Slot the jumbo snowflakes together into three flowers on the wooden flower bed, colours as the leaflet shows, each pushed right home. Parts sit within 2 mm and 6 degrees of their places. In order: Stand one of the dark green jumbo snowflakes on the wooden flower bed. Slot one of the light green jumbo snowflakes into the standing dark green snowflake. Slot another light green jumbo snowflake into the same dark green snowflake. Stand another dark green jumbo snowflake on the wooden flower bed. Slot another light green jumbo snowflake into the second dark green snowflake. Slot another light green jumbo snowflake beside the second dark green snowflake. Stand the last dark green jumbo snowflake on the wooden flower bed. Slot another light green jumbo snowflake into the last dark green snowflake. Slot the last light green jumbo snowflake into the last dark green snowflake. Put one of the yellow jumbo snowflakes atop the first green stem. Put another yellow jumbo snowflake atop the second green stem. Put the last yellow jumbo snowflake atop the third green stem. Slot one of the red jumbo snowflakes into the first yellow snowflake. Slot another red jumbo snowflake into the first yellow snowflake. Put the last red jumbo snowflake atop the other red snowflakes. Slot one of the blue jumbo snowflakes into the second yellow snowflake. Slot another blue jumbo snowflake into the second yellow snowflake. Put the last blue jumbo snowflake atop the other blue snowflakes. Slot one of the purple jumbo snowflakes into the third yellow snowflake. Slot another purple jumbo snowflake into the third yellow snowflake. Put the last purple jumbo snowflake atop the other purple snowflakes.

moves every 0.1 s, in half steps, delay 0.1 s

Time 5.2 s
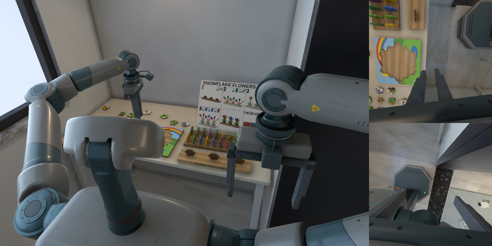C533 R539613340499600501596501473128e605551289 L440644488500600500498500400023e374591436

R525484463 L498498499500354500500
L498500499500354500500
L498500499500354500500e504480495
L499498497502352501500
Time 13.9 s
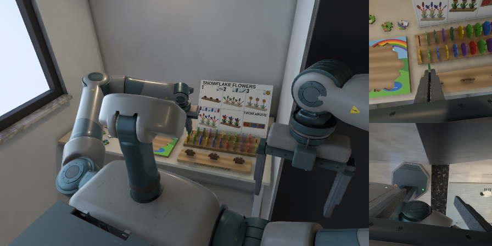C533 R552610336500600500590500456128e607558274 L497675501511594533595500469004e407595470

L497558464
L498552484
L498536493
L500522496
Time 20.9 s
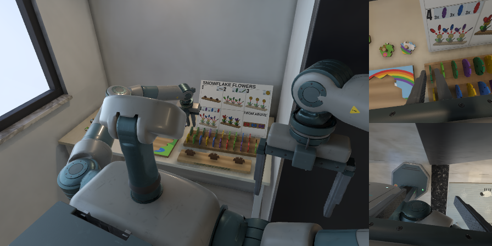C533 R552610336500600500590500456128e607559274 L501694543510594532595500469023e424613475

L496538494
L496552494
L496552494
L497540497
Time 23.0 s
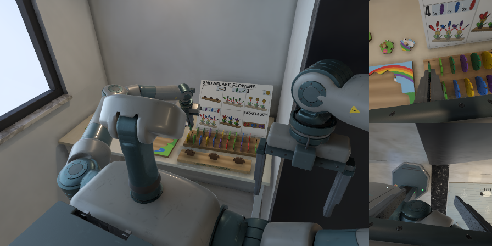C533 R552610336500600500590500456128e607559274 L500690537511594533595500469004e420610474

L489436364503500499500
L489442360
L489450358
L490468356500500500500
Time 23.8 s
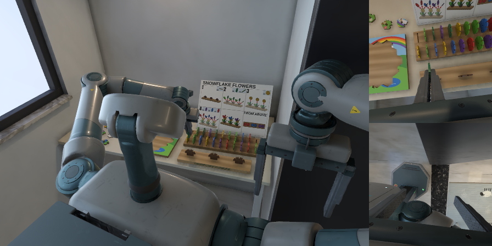C533 R552610336500600500590500456128e607558274 L497676496512592536595500469004e406595470

L498550484
L498536493
L499522497
L499512497
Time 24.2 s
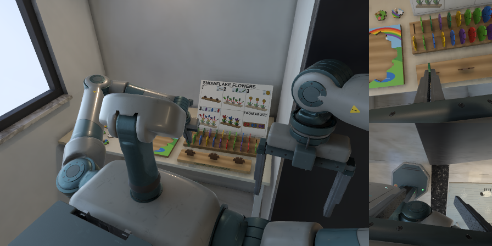C533 R552610336500600500590500456128e607558274 L497684492511593536595500469004e407599471

hold
hold
hold
hold
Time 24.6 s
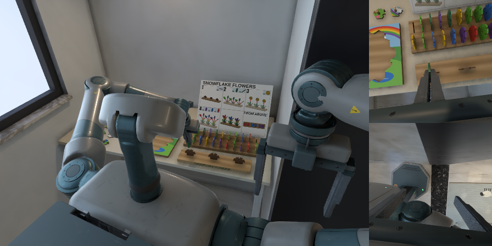C533 R552610336500600500590500456128e607558274 L497686491511593536595500469004e407600472

L498508499
L500516500
L500526500
L500530500
L498532499
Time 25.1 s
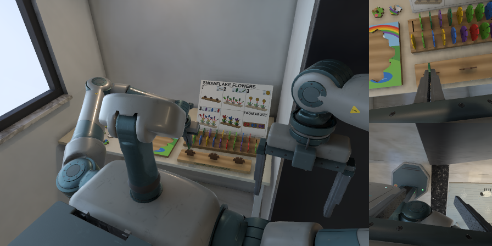C533 R552610336500600500590500456128e607558274 L497689492511593536595500469004e408601472

L498530499
L499530497e509516504
L498532499e509516504
L498526499e507512503
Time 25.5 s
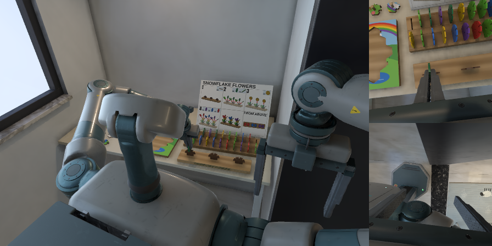C533 R552610336500600500590500456128e607558274 L497693492512592536595500469004e408604472

Le506510502
hold
hold
hold
L499502497
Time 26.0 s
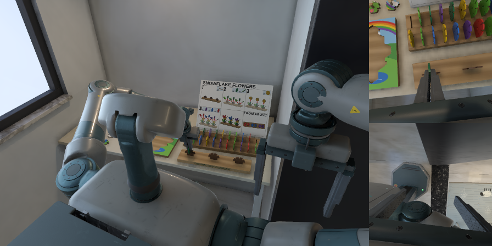C533 R552610336500600500590500456128e607558274 L497695492511593536595500469004e409605473

L499500497498500499515
L499500497498500499509
L498496499
hold
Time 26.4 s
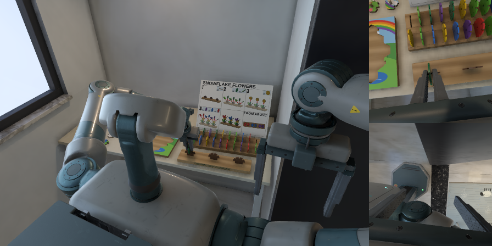C533 R552610336500600500590500456128e607558274 L497696492511593535595500469013e409605473

L498488499
L498470499
L500444500
L498414506
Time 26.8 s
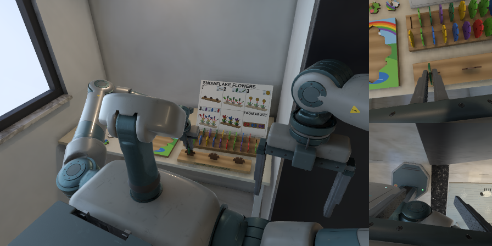C533 R552610336500600500590500456128e607558274 L497693492512593535595500469013e409605473

L498400516e488446487
L504418551e499462491
L513454587499500502510e518484498
L521494616497500501500e536510508
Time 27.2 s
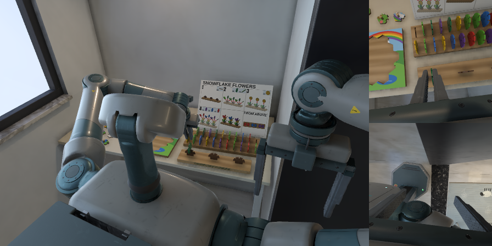C533 R552610336500600500590500456128e607558274 L497679496512593535595500469013e407597471

L526520624497500501500
L527544616497500501500
L522560597497500501500
L517566567
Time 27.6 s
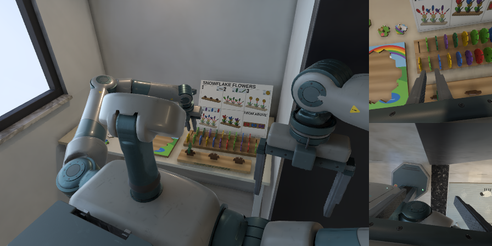C533 R552610336500600500590500456128e607558274 L502683515510594533595500469023e413600472

L508562540
L503546519
L500530506
hold
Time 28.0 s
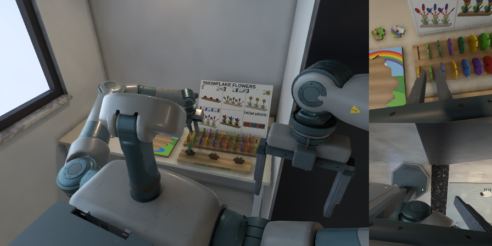C533 R552610336500600500590500456128e607558274 L503692522510594532595500469023e418607474

hold
hold
hold
L498520499
L498540499
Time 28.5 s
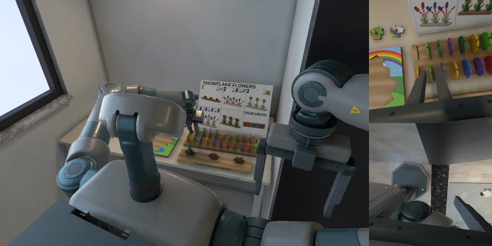C533 R552610336500600500590500456128e607558274 L504694522510594533595500469023e418608474

L498554499
L498554499
L500540500
L499526497
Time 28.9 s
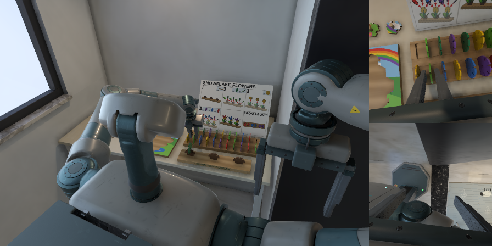C533 R552610336500600500590500456128e607558274 L503701522510594533595500469023e419612474

hold
hold
hold
L498498499500500500478
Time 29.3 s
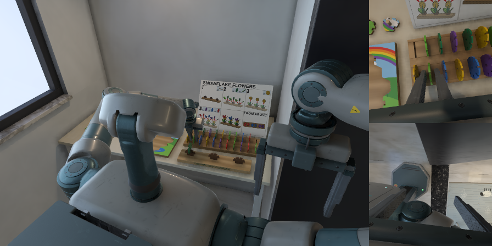C533 R552610336500600500590500456128e607558274 L504704522510594533595500469023e419614475

hold
hold
hold
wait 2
L498478499e503486499
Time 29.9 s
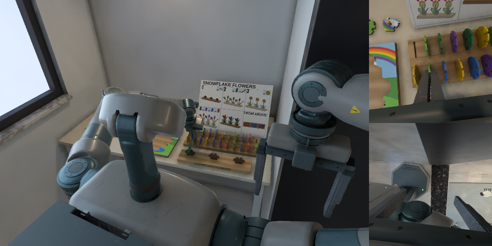C533 R552610336500600500590500456128e607558274 L504704522510594533595500469004e420614475

L497454497499500497500e493472497
L492424488498500493500
L482406476495500485500
L469412460491500475500
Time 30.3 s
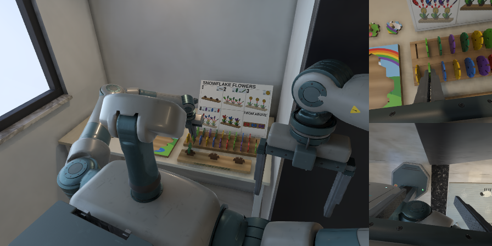C533 R552610336500600500590500456128e607558274 L503697521512594532595498469004e418611474

L456428448486500464500
L446448440485500457500
L439462437484500453500
L435470436483500450500e341532450
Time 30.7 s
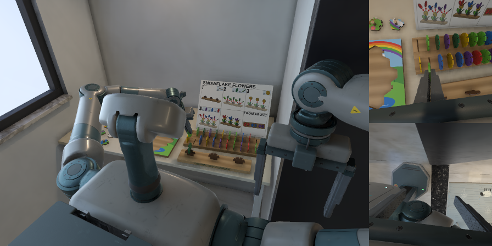C533 R552610336500600500590500456128e607558274 L497686514529592527593479470004e400608471

L432476437483500450500
L430478438483502450500
L429484440483502450500
L437500447483502450500
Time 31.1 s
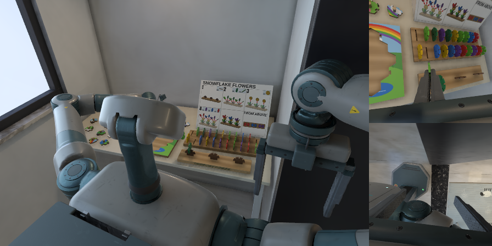C533 R552610336500600500590500456128e607559274 L486682504553583519584452473004e374613463

L450516457484500453500
L483534472489500463500
L512544481492500477500
L529542486
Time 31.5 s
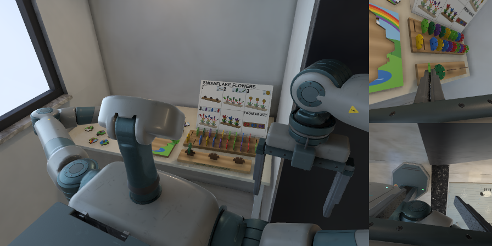C533 R551610336500600500590500456128e607559274 L479685497572569512569432478004e356622452

L530534488
L523522492501500498500
L516514493
hold
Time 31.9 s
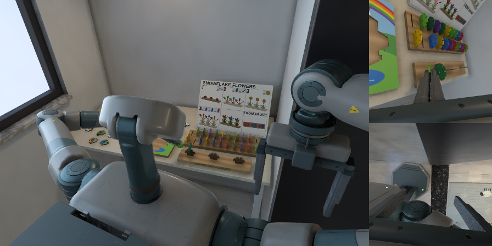C533 R552610336500600500590500456128e607559274 L484690496574567511567429478004e359626453

L504504495
hold
hold
hold
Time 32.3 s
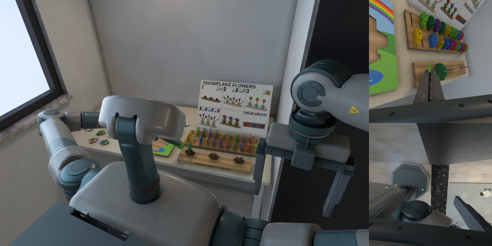C533 R552610336500600500590500456128e607559274 L484691496574566511567429478004e359626454

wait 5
L509504495e513492510
L518512492e518494514
Re503494503 L523518490e522500515
L523520490
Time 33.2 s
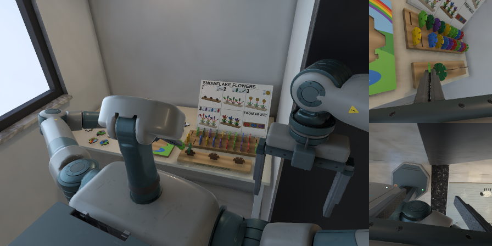C533 R552610336500600500590500456128e607559274 L486693495574566511567429478004e360625455

L521520491
L521522491
L521522491
L523522492
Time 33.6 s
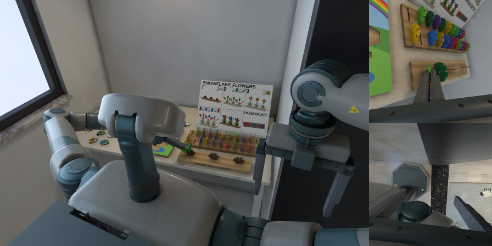C533 R551610336500600500590500456128e607558274 L489696494574566512567429478004e363626456

L518516492
hold
hold
hold
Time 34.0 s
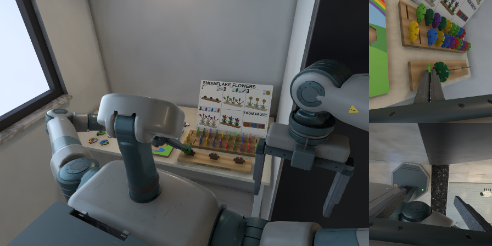C533 R551610336500600500590500456128e607558274 L491698493574566512567429478004e365627458

hold
L501502496
L499500497499500502515
L499500497499500502509
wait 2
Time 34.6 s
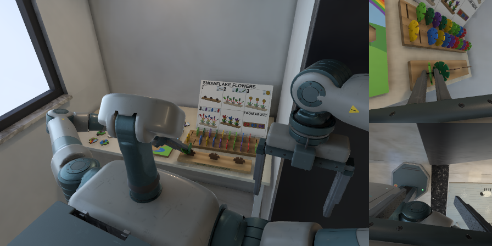C533 R552610336500600500590500456128e607558274 L491698493574567512567429478017e366627458

hold
L498496499
L496492500
L481476505
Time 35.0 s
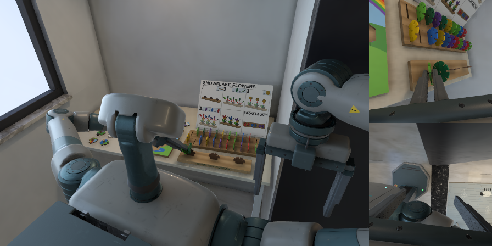C533 R552610336500600500590500456128e607558274 L491698493573567512568429478013e365627458

L463458511
L444432521
L443414529
L484414541
